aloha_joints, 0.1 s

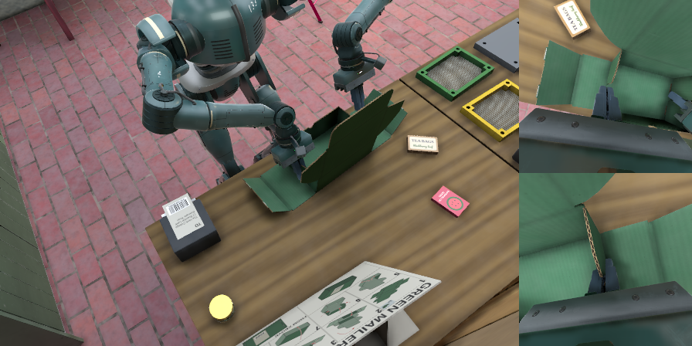R joints 105 23 -118 103 -107 61 -94, 514 -72 22, 42 1 -91, 1 -100 -1, 3. L joints 100 49 -93 118 -105 80 -106, 478 166 119, 43 -4 -90, 4 -100 7, 1. Torso joints 309. Base. Camera 970 -435 957, -49 24 -84, 57 82 -9
[1.737, 0.855, -1.622, 2.068, -1.840, 1.391, -1.845, 0.01, 1.832, 0.400, -2.060, 1.793, -1.875, 1.066, -1.638, 0.03, 0.309, 0.000, 0.000, 0.000]

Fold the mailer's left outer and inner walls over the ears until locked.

[1.720, 0.995, -1.560, 1.927, -1.608, 1.365, -2.078, 0.00, 1.824, 0.390, -2.076, 1.807, -1.921, 1.066, -1.589, 0.00, 0.309, 0.000, 0.000, 0.000]
